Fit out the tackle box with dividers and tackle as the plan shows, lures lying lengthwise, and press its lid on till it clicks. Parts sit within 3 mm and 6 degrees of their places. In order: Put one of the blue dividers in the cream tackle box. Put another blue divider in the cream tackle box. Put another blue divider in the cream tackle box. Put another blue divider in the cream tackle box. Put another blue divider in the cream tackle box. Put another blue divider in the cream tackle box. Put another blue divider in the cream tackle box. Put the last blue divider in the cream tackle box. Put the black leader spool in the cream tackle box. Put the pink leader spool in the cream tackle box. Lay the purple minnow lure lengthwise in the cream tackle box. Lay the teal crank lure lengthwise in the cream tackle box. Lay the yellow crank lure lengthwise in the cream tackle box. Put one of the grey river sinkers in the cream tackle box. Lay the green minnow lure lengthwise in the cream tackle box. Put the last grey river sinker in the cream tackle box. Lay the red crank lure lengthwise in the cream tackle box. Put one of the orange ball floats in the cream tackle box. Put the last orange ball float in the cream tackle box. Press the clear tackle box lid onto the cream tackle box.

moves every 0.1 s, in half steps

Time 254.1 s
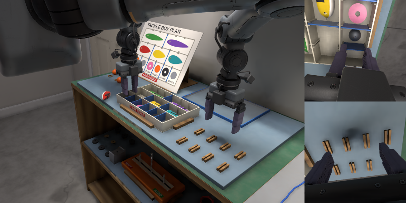C527 R555607421500600500563500422093e552502356 L477609488500600500416500446040e432511538

L448500544500536500500
L446500544500538500500
L448500542500538500500
L448500544500538500500e433484521
L446500544500538502500
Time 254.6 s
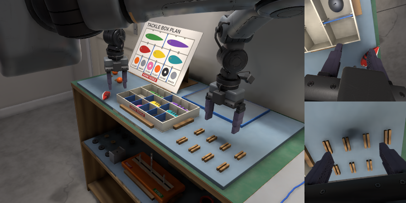C527 R555607421500600500563500422093e552502356 L462609500500600500402500480052e414509545

L446500544500538502500
L452502541500534500500
L457506536500530500500
L471518525500520500500
L486526511500510500500
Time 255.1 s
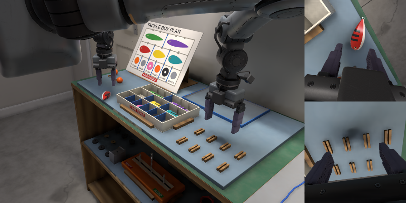C527 R555607421500600501563500422093e552503356 L450611510500600500400500509052e397509548

L495522503
L498512502
L500506500
hold
hold
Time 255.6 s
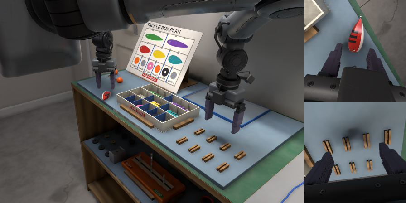C527 R555607421500600500563500422093e552503356 L449615511500600500401500510052e397511548

hold
L500512502500502500500
L500526502
L500530500500502500500
L500528500500502500460
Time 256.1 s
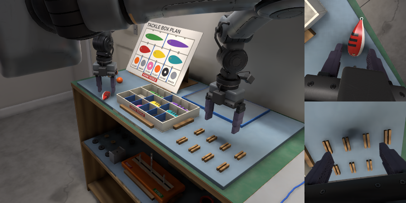C527 R555607421500600500563500422093e552503356 L449619511500600500401500512052e398513548

L500520502500500500460
L500512500500500500460
L500506500
L500502500500500500460
L500500500500500500466
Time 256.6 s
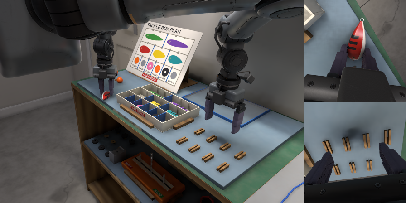C527 R555607421500600500563500422093e552503356 L449622511500600500401500512032e399515548

hold
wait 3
L500484500e500486500
L502466500e497476503
L504444501500496500500e492468500
L512430497500492500500
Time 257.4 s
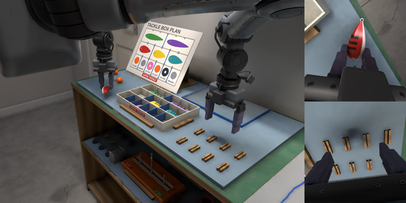C527 R555607421500600500563500422093e552502356 L450613511500600500401500510032e398510548

L535448492500480500500
L559476487500464500500
L574496484500456500500
L578502483500452500500
L580506481500450500500
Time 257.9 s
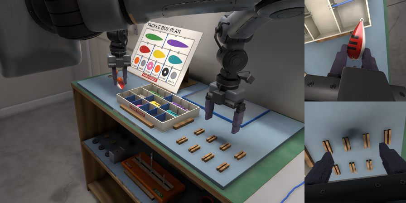C527 R555607421500600500563500422093e552503356 L468608507500600500404500473032e412508546

L580506483500450500500e575508478
L574506484500454500500e567504477
L563504486500460500500
L545502490500472500500
L529500494500482498500
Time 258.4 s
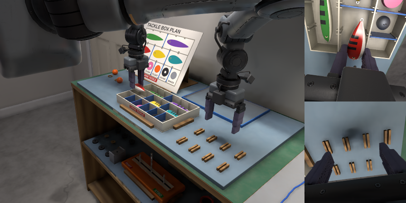C527 R555607421500600500563500422093e551503356 L485609503500600500420499441032e428510540

L516502497500490498500
L508502498500494500500
L504500499
hold
hold
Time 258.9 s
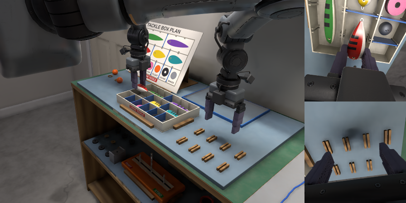C527 R555607421500600500563500422093e552503356 L486610503500600499422499437032e430511539

L500510500
L500524500
L500532500
L498536500
L498536500
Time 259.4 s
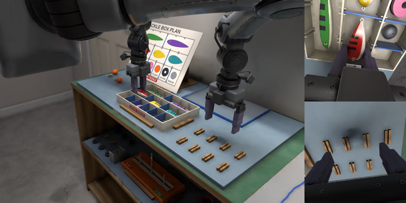C527 R555607421500600500563500422093e552503356 L486617503500600499422499437032e431515539

L500532500502500500510
L502520500502500500505
L500510500
hold
hold
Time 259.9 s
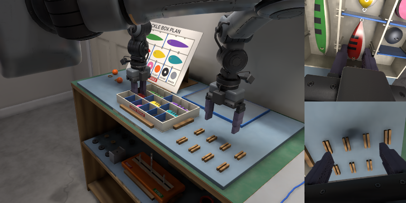C527 R555607421500600500563500422093e552503356 L486621503500600500422500437032e432518538

L500500500
hold
hold
hold
hold
L500488500
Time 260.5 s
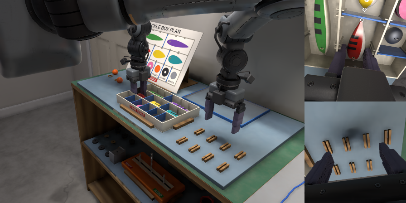C527 R555607421500600500563500422093e552503356 L486621503500600500422500437037e432518538

L500472500
L500458502
L498452502e493468506
L491460516502504502500e489466506
L480474533505508505513
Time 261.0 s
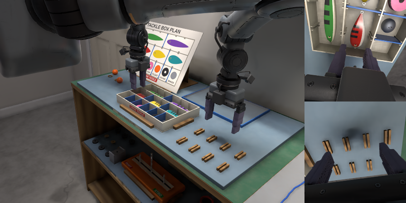C527 R555606421500600500563500422093e552502356 L485610505499600502421500439037e430511539

L465490557510514510500
L451498578517520513500
L446504589519522512500
L443504596521522512500e466482513
L441504599521524512500e468482511
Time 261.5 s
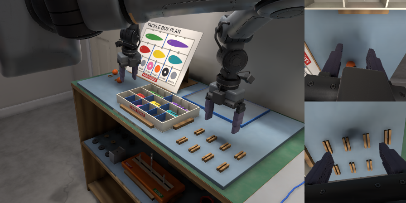C527 R555607421500600501563500422093e552502356 L471610528490598519410500455050e422507543

L445502596523524511500
L451502584520520508500
L460502570518516506500
L472500551513512505500
L482500532509508502500
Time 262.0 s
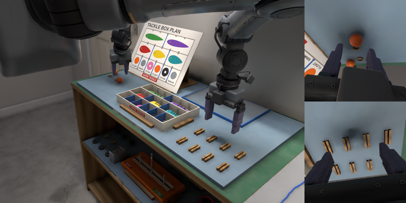C527 R555607421500600500563500422093e552502356 L460610548488593536404500470050e414505545

L491500516504504501500
L493502508502502502500
hold
L500500500
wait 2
L500512500
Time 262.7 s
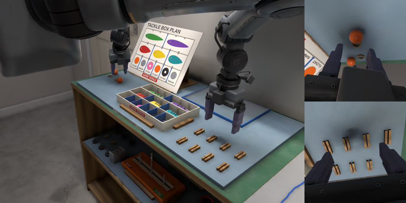C527 R555607421500600500563500422093e552502356 L459611549488592537404499472050e412505546

L502524500
L502534500
L500538500e512518497
L500534498e512516497
L500526500500500498460e510512500
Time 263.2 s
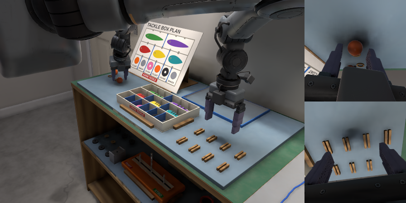C527 R555607421500600500563500422093e552503356 L459619549488592537404499472050e415510545

L500518500500500498460e506508501
L500510500500500500460e502508500
L500504500e498506500
L500500500500500500460
L500500502500500500468
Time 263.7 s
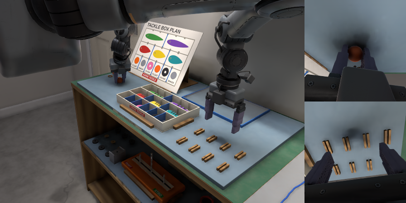C527 R555606421500600500563500422093e552502356 L459622549489592537404500472029e416511545

hold
hold
hold
hold
L500484500
L500464498
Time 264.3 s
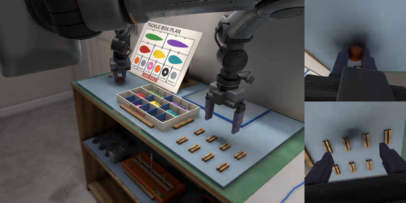C527 R555607421500600500563500422093e552502356 L459621549489592537404500472028e415510545

L503442495
L509430484498498498500
L522448452493494497500e517468492
L534476421489490498500e553470480
L542494403487486497500e566482475
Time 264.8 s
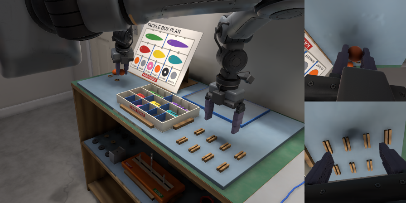C527 R555607421500600500563500422093e551503356 L465607536489594532406500467028e418502544

L546502398487486495500e566496473
L545506394487486495500e560502475
L547504394487486495500e565494468
L547504394487486495500e562498466
L547504396486486493500e554508468
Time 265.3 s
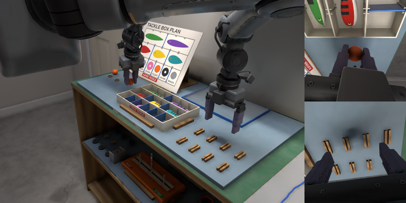C527 R556606421500600500563500422093e552502356 L478608507490598518411500454028e436501535

L545506396486486493500e549516469
L547504396486486493500e548518467
L549504395486486493500e549522463
L549502397488486492500e547520463
L544504402488488492500e541520464
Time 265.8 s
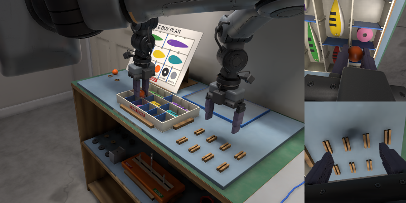C527 R555606421500600500563500422093e552502356 L490609478496600505418499442028e450506525

L541502413490488492500
L529502436492490493500
L520500459495494495500
L509502477
L504500489
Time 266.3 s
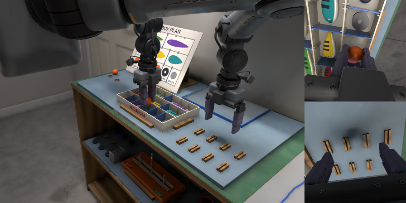C527 R555607421500600500563500422093e552502356 L496610465499600500422500437028e456510518

hold
hold
hold
L500512500
L500524500
L500532498
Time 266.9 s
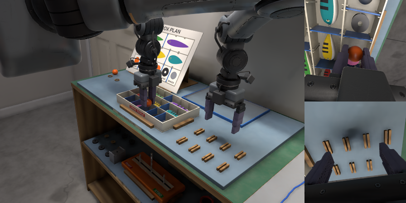C527 R555607421500600500563500422093e552502356 L496611465499600500422500437028e457511517

L500536500
L500534500500500498500
L500530500500500498510
L500522500500500500508
L500512500
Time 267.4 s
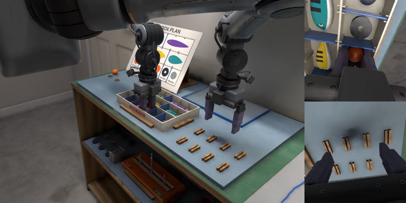C527 R555607421500600500563500422093e552502356 L496621465500600500422500437028e458517516

hold
hold
hold
hold
hold
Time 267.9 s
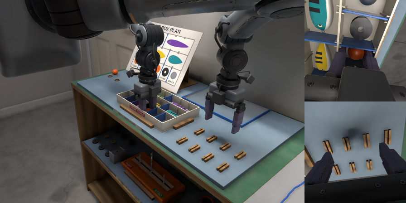C527 R555607421500600500563500422093e552502356 L496621465500600500422500437036e457517516

hold
hold
hold
L503500497
L505500495500500500464
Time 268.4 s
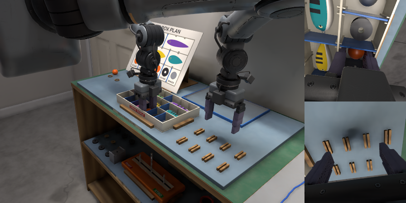C527 R555607421500600500563500422093e552502356 L497621465500600500422500437036e458517516

hold
L500500498
hold
hold
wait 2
L498500502
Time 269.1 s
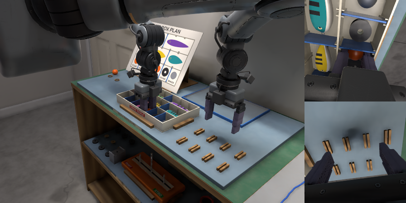C527 R555607421500600500563500422093e552502356 L497621464500600500422500437028e458518516

L495500505
L493500508
L495500507
hold
L500500500500500500510
L500500500500500500508
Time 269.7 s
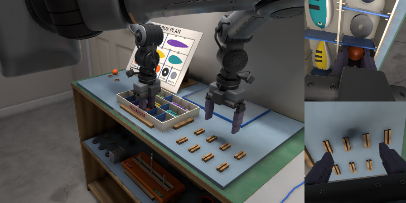C527 R555607421500600500563500422093e552502356 L496621465500600500422500437028e457517517

hold
hold
hold
hold
hold
